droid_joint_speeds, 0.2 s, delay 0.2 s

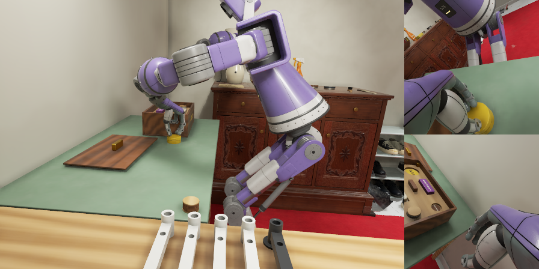R joints 68 109 -42 128 103 -41 -5, 400 -340 956, 0 1 -100, 88 47 0, 26, tips 15 26 124, 24 67 125, 6 68 125, -10 40 66. L joints 100 57 -88 109 112 -78 -93, 360 170 800, 0 -1 -100, 75 66 0, 21, tips 15 -29 124, 21 -65 125, 4 -65 125, -10 -40 65. Torso joints 364. Base. Camera 169 1154 1072, 8 -96 -27, -99 -9 4

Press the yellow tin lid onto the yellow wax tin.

[-0.01, -0.01, 0.01, -0.01, -0.01, -0.01, 0.01, 0.73, 0.000, 0.000, 0.000, 0.000, 0.000, 0.000, 0.000, 0.000, 0.000, 0.000, 0.000, 0.000, -0.04, -0.02, -0.01, -0.05, -0.03, 0.02, -0.03, 0.78, 0.000, 0.000, 0.000, 0.000, 0.005, 0.000, 0.005, 0.000, -0.001, 0.000, 0.000, 0.000, -0.001, 0.000, 0.000, 0.00]
